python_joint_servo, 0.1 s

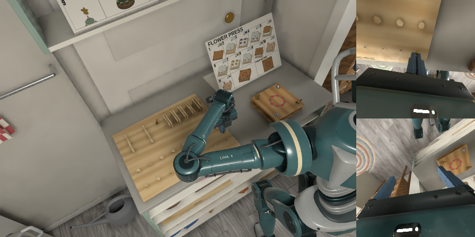R joints 156 51 -111 117 -41 102 -117, 286 -205 321, 0 0 -100, 0 100 0, 110. L joints 89 93 -82 135 -85 94 56, 288 353 85, 0 -1 -100, 24 -97 1, 2. Torso joints 341. Base. Camera -301 538 980, 62 0 -79, -15 -98 -12
right.servo_j([2.720, 0.890, -1.942, 2.035, -0.711, 1.773, -2.043])
right.gripper.move(0.110)
left.servo_j([1.545, 1.629, -1.438, 2.358, -1.488, 1.638, 0.973])
left.gripper.move(0.002)
torso.move(0.341)
base.move(0.000, 0.000, 0.000)

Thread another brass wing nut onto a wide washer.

right.servo_j([2.720, 0.891, -1.943, 2.035, -0.711, 1.773, -2.044])
left.servo_j([1.540, 1.393, -1.409, 2.321, -1.478, 1.663, 1.391])
left.gripper.move(0.000)
